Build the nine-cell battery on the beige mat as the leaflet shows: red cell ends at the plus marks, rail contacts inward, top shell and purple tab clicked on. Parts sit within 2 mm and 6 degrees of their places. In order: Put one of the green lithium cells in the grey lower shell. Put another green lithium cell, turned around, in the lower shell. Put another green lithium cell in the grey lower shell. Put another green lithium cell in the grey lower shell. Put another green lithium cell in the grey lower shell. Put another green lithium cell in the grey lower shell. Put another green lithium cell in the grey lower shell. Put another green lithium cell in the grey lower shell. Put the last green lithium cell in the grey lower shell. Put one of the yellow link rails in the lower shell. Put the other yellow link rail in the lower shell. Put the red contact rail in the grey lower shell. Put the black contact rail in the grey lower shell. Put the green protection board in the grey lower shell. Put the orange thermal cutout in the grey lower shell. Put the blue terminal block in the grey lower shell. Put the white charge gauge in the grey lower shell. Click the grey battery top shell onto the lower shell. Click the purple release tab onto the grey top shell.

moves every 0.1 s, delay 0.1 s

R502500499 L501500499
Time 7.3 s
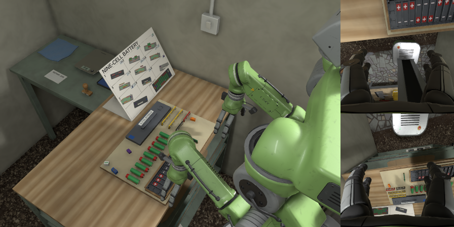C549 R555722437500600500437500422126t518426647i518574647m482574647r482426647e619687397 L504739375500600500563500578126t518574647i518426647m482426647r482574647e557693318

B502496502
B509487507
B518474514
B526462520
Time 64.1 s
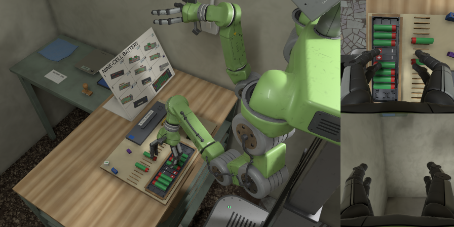C549 R492639510416518552447500415126t518426647i518574647m482574647r482426647e577697459 L484758419479591463415501552077t518547647i518454647m482454646r482546647e542707379

L469503515501500501500
L479503509
L490502504
L497501501
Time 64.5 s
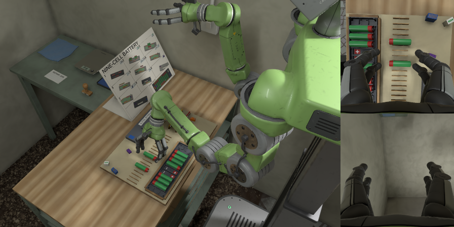C549 R492639510416518552447500415126t518426647i518574647m482574647r482426647e577697459 L472759425479591463415501552077t518547647i518454647m482454646r482546647e535705386

hold
hold
hold
L501503499
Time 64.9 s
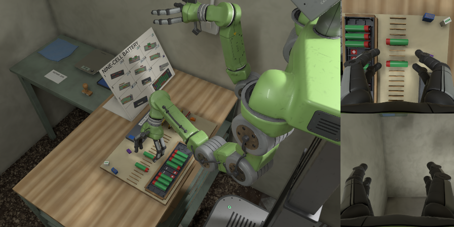C549 R492639509416518552448500415126t518426647i518574647m482574647r482426647e577697459 L471760426478591464415500552077t518547647i518454647m482454646r482546647e535705386

L502506498
L502509498
L501510499
L501509499
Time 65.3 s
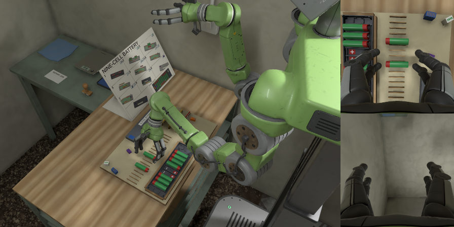C549 R492639510416518552448500415126t518426647i518574647m482574647r482426647e577697459 L471763426478591464415500552077t518547647i518454647m482454646r482546647e535706386

L502508498t500497500i500503500m500503500r500497500
L502505498t500495500i500505500m500505500r500495500
L501503499i500505500m500505500
Lt500496500i500505500m500505500r500495500
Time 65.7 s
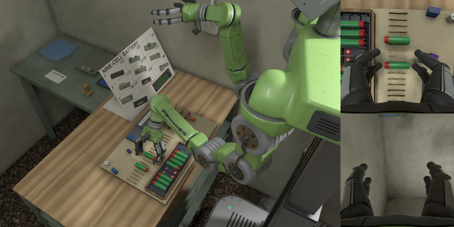C549 R492639510416518552448500415126t518426647i518574647m482574647r482426647e577697459 L471765426478591464415500552071t518543647i518457647m482457646r482543647e535707386

Lt500495500i500505500m500505500r500495500
hold
Li500504500m500505500r500496500
L502499498t500494499i500510499m500511499r500489499
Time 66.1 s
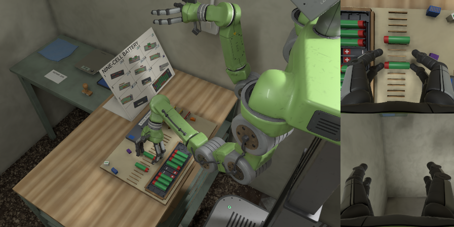C549 R492639510416518552448500415126t518426647i518574647m482574647r482426647e577697459 L471766426478591464415500552061t518538647i518462647m482460647r482539647e535707386

L502494498t500489498i500517497m500519497r500482497
L502487498t500500499i500499500m500502500r500498500
L504481497t500504501
L508480494m500502500r500498500
